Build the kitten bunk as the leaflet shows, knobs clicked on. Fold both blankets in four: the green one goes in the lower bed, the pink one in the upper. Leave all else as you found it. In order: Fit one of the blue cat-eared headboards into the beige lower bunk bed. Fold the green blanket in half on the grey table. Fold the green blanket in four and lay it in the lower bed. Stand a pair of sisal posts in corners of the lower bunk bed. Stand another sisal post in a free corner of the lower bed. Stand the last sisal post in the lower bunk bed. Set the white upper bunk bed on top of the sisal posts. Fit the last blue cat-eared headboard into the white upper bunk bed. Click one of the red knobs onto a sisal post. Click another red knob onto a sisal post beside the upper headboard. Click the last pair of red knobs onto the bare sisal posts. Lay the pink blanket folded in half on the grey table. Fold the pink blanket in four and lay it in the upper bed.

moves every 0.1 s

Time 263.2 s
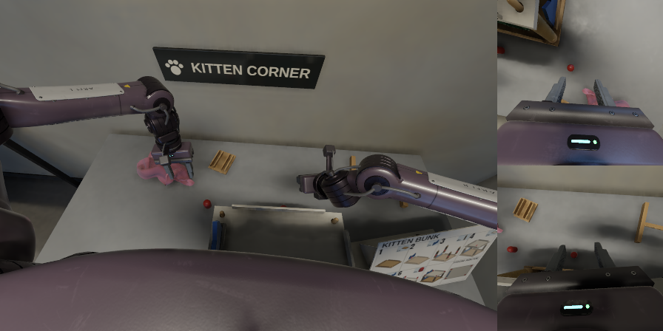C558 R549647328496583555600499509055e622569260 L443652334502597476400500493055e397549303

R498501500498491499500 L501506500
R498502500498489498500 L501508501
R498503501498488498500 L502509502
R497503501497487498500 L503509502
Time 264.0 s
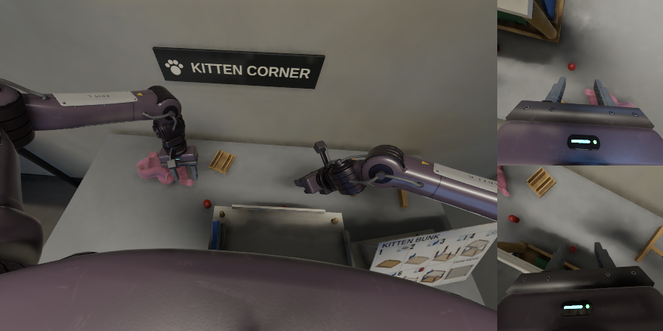C558 R546650330481588543588496547055e622567260 L445660336502597476400500493055e402554306

R497504501497484497500 L503511502
R497504501497484498500e496497510 L503510502
R497503500497484498500e495496512 L502511502
R497503500497484497500 L502511502
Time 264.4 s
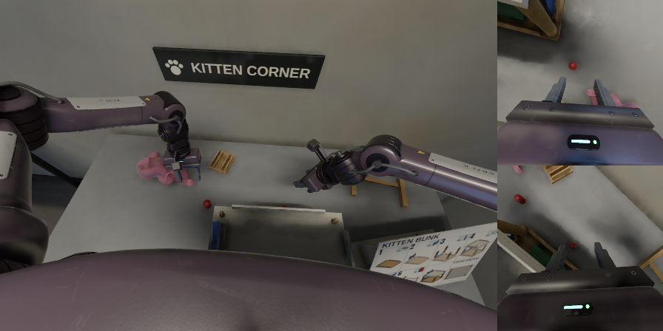C558 R545652330474591533573496568055e620565264 L446666337502597476400500493055e405557307

R498503501497485497500 L502510502
R497503501497485498500 L502510502
R497503500497484498500 L502511502
R497503500497484497500 L502511502
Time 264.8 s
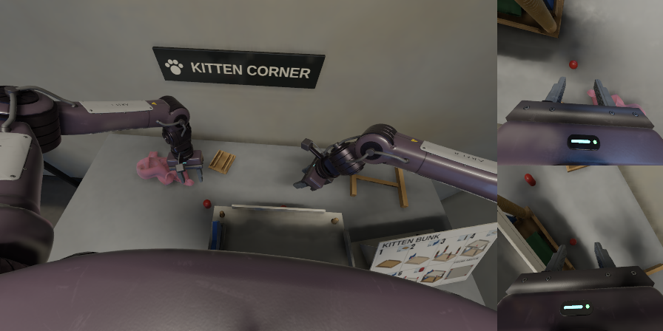C558 R544654331471593522554497584055e618565269 L447670339502597476400500493055e408559308

R498504501497484497500 L503511501
R498505500497484498500 L502511501
R499505499498484498500 L502511501
R499506500499484498500 L502511500
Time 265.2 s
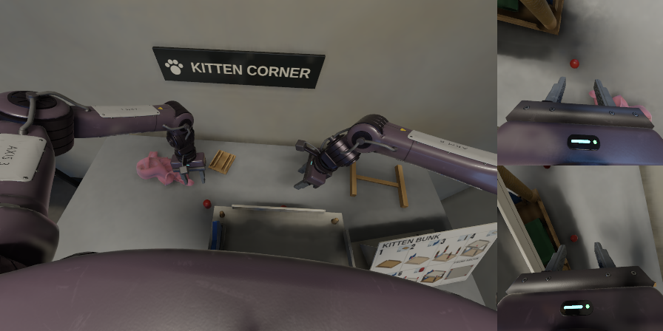C558 R543656332470595511532499595055e614565274 L448676340502597476400500493055e411563309

R499508500500484498500 L502510500
R498509500500484498500 L502510499
R499510500500484498500e488498514 L502511499
R499510500501483498500 L502511499
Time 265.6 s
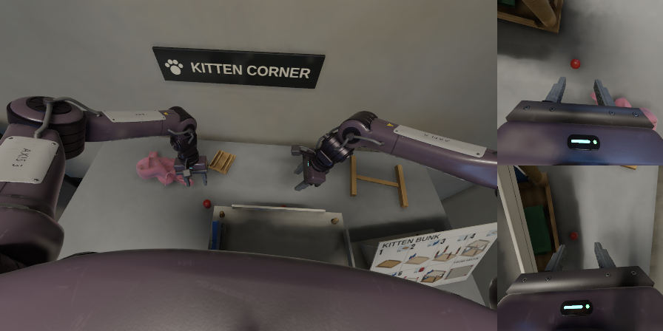C558 R543660332471596503507499600055e610565280 L449681340502597476400500493055e414566310

R499509500501483498500 L503511498
R499510499500484499500 L502511497
R499510499500484499500 L503510497
R500510499501484498500 L503511497
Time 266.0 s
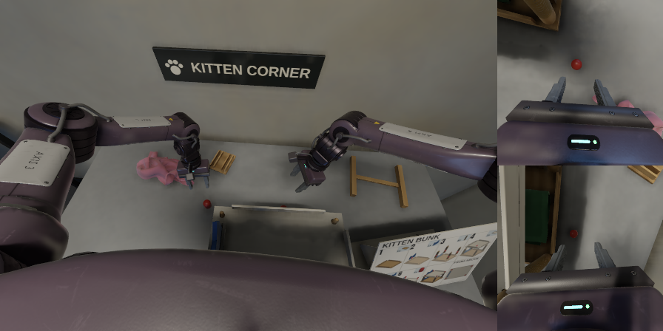C558 R542665332473596496481499598055e605565284 L451686340502597476400500493055e417569310

R500509500501484498500 L502511496
R500510500501484498500 L501510496
R499510500501484499500 L502510496
R499509500500484499500 L503510496
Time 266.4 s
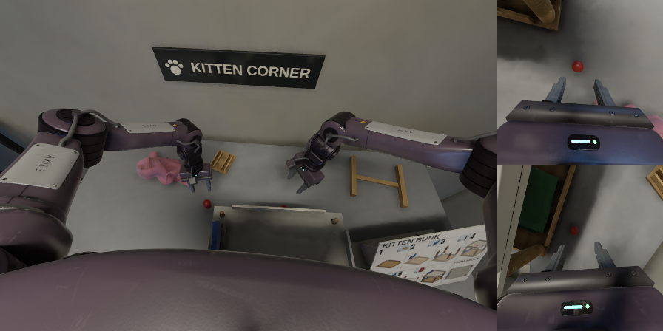C558 R542670333477597491457498590055e600566289 L452692338502597476400500493055e419573310

R500508500500485498500 L502510496
R500509500501486498500 L502510496
R500508500501486499500 L502509496
R500507499500487499500 L502508496
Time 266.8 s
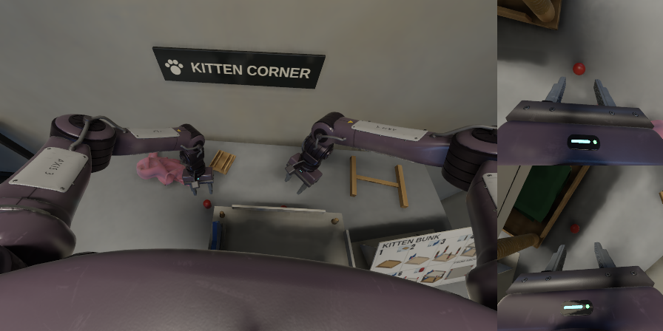C558 R542674333482597487437499578055e594567292 L453696337502597476400500493055e421576309

R500507499500489499500 L501507496
R500506499501490499500 L501506496
R500505500501491499500 L501505497
R500504500500493499500 L501504498
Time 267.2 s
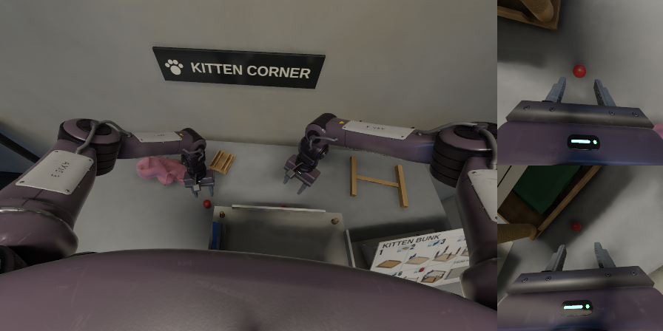C558 R542677334486598485425499567055e590567295 L453700336502597476400500493055e423578309

R500503499500495499500 L501503498
R500501499500496500500 L501502498
R500500498
L500499498
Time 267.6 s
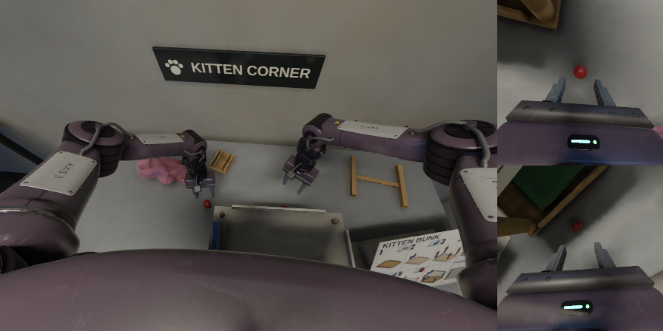C558 R542678334487598484421500562055e588567296 L454701336502597476400500493055e424579309

hold
hold
L500499499
R500500499
R500503499 L500501498
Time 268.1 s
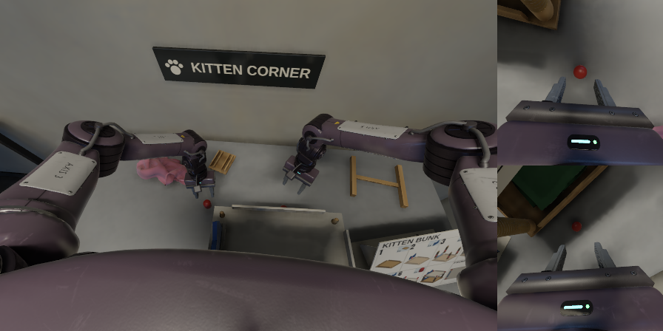C558 R542679334487598484422500562055e588567296 L453701336502597476400500493055e424579309

R500507497 L500502498
R500513496 L500504497
R500518496501499500500e489509502 L501507496
R500522495e487511503 L501508496
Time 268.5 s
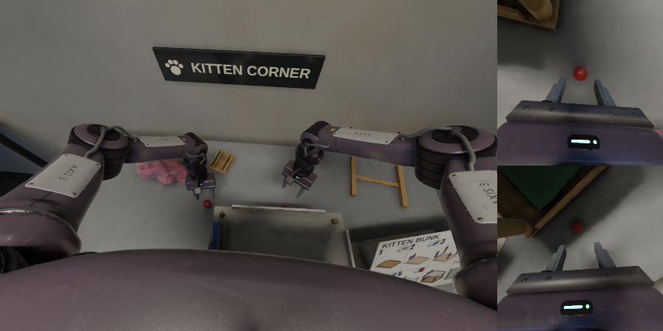C558 R542686333487598484421500561055e585570296 L454704335502597476400500493055e425581308

R499523495 L500508496500500500497
R499523495 L500509496500500500497
R499523494500500499500 L501509496
R498522493 L501509496
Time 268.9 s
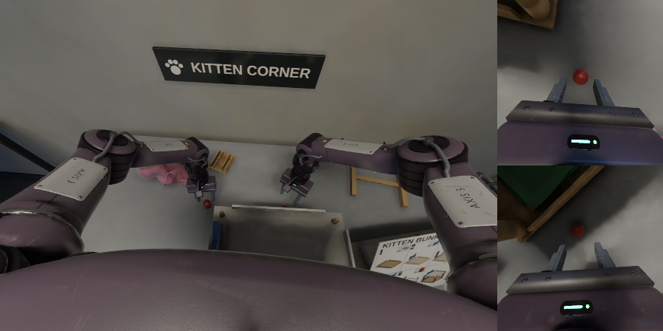C558 R541696331488598484421501561055e581576296 L454708334502597476400500493052e428584307

R497521491 L500508497
R497522490 L500508496
R497522490 L501508496
R497522492 L500509496
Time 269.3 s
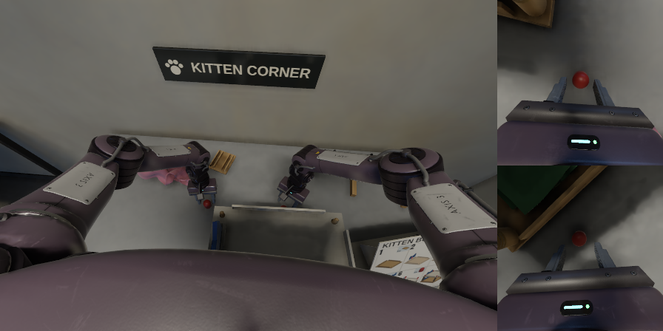C558 R540707327488598484421501561055e576583294 L454712333502597476400500493052e430587306

R497521493 L500509496
R497520494 L500507496
R498517494 L500506497
R499512496 L500504497
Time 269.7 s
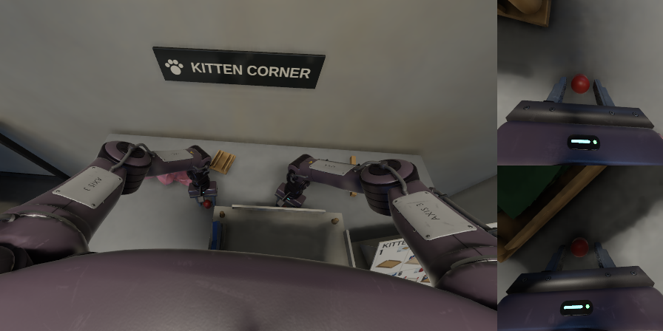C558 R539715325488598484421501561055e570590292 L454716332502597476400500493052e433590305

R500507498 L501502498
R499503498
R500500498 L500499498
hold
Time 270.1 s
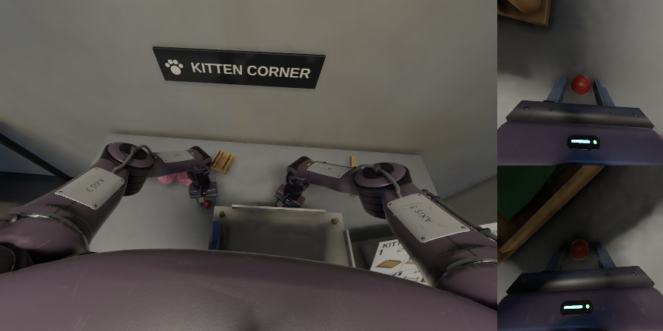C558 R538717325488598484421500561055e567591291 L454717332502597476400500493052e434591304

hold
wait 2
R501498499 L499498498
R501498498
hold
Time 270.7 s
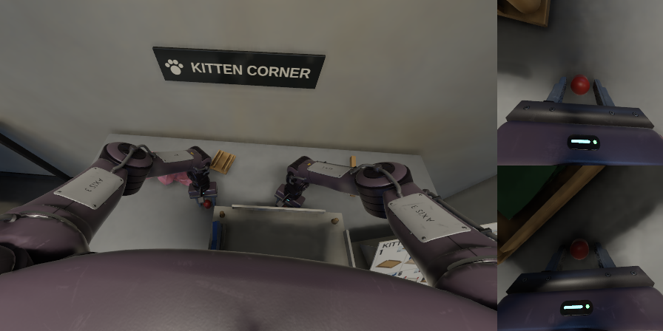C558 R538717325488598484421500561055e568591291 L454717332502597476400500493052e434590304

hold
hold
R501499499500500500460 L500498498500500500460
R501499499500500500460 L500498498500500500460
R500499498500500500460 L500499499500500500460
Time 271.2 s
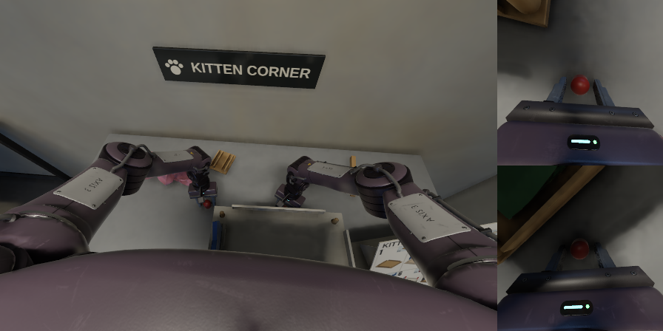C558 R539717325488598484421500561055e568591291 L454717332502597476400500493052e434590304

hold
L500498498500500500460
R500498498500500500460 L500498498500500500466
hold
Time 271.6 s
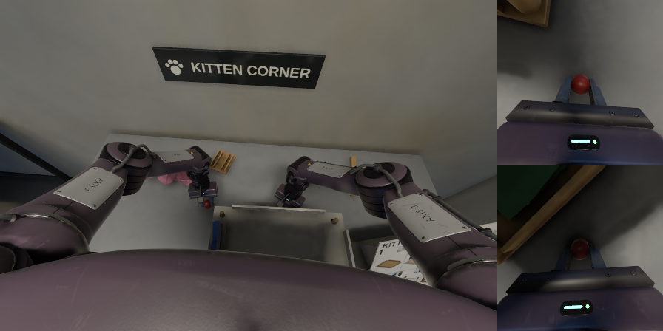C558 R538717325488598484421501561032e568591291 L454717332502597476400500493032e434590304

R501499499 L500499498
hold
hold
hold
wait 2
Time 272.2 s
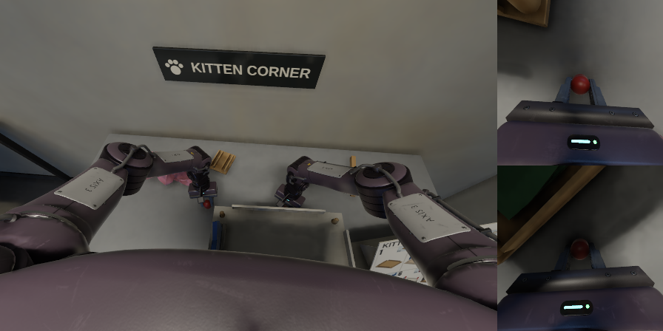C558 R539717325488598484421501561032e568591291 L454717332502597476400500493032e434590304

R501495499 L500496499
R501491499 L500492499
R502486500500500501500 L500487501
R502482501 L500483502
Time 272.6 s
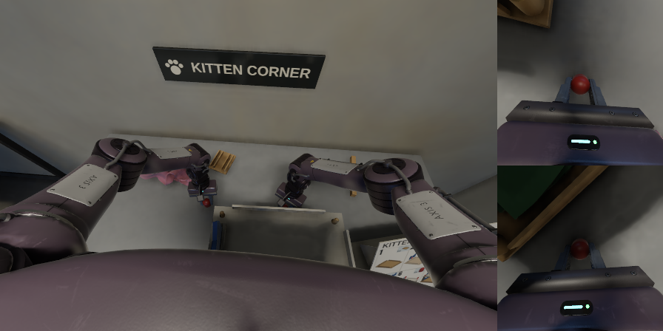C558 R539713325487598484421500561032e571589292 L454713333502597476400500493032e432588305

R504476505 L500478503
R504472506 L501473503
R505468509 L500470503e488478508
R505466510 L500468502
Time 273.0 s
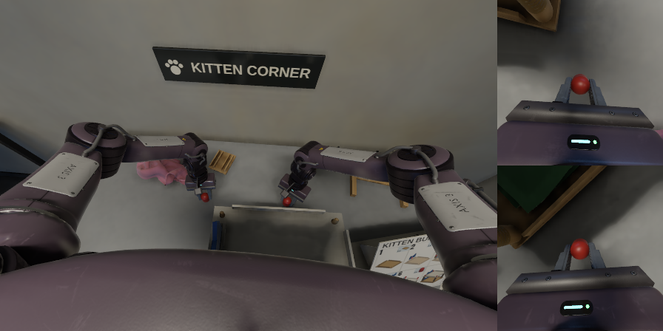C558 R541700330487598484421500561032e579581294 L454701335502597476400500493032e424580308

R505464509 L501467501
R504463506 L501466499
R503462503500501501500e513477504 L502465499500500500500
R503463501 L502466499
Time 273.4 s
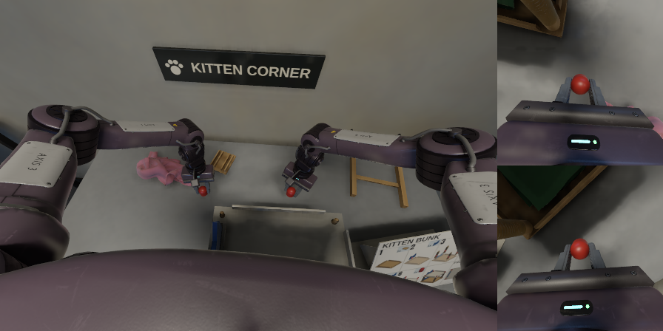C558 R542684332486598484422499562032e586571295 L454686335502597476400500493032e417570310

R504463499500502500500 L502466498
R505464496500505500500 L502466498
R508466493500508500500 L501466499
R510468491499510500500 L502466499
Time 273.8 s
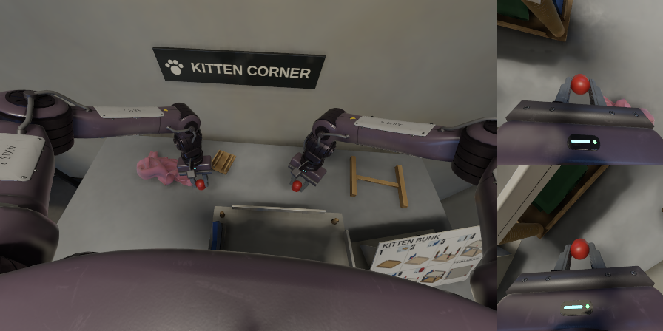C558 R545668331485598486428499569032e596562293 L455671335502597476400500493032e411562309

R511468489500512500500 L504467497
R512469487500514500500 L505469494
R513470486500515500500 L508471491500501500500
R513470486500515500500 L511474487500502500500
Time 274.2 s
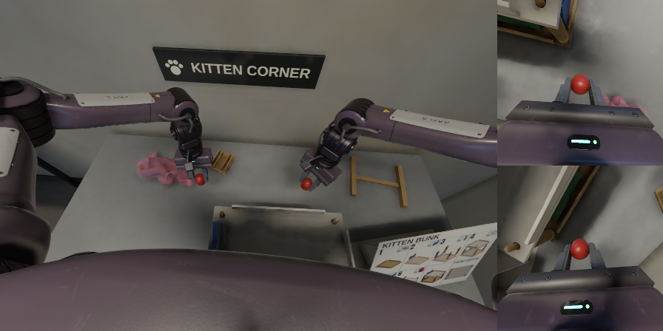C558 R550654326482598490444499583032e607557284 L458658333502597476400500494032e407555308

R513474484499514500500e519488482 L514478483500502500500e502487503
R513480482499514500500 L517481480500502500500e506482506
R514486479500514500500 L518482478499503500500
R515492477500514500500 L518484477
